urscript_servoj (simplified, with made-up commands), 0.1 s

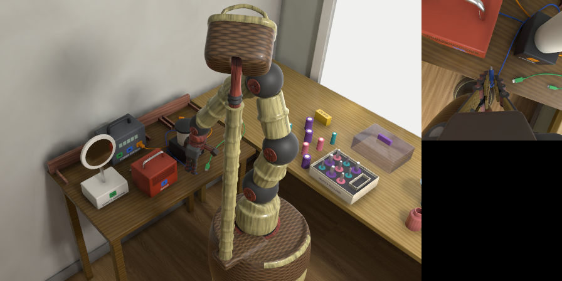R joints -11 -15 27 134 -9 21 -12, 384 54 870, 23 -1 -97, 50 -85 13, 10. Torso joints 103. Base. Camera -783 827 2221, 61 -45 -65, -58 -81 2
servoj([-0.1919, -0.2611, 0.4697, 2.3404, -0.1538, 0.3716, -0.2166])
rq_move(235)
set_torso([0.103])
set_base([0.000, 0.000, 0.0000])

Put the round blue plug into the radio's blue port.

servoj([-0.3277, -0.2009, 0.4703, 2.2986, -0.0915, 0.4745, -0.0029])
rq_move(255)
set_base([0.000, 0.000, 0.0001])
